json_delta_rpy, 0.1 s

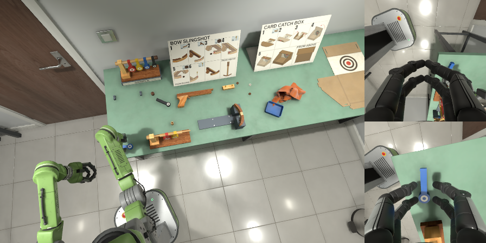R 502 -207 902, 0 0 -100, 89 -45 0, 30, tips 18 -23 147, 18 23 147, -18 23 146, -18 -23 146. L 415 -34 1013, -8 -25 -97, 95 -30 0, 0, tips 19 6 146, 18 -7 146, -18 -8 146, -18 5 146. Base. Camera 166 -417 2052, 25 -14 -96, -47 -88 0

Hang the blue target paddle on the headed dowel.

{"right": {"position": {"x": -0.2, "y": 0.3, "z": -0.7}}}
